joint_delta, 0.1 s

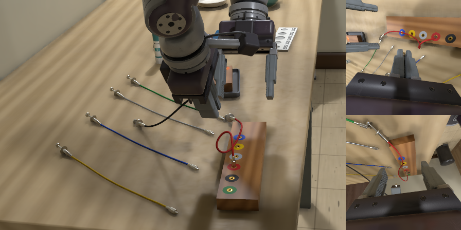R joints 15 65 39 43 -140 -58 35, 491 -177 85, -11 59 -80, -98 -19 -1, 76. L joints -19 64 27 57 53 34 -21, 513 -71 102, 0 -48 -88, -9 88 -47, 6. Torso joints 853. Camera 189 667 489, 42 -79 -44, -90 -42 -10

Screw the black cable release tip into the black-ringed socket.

R493494503505465526503512 L494493465549426488673494
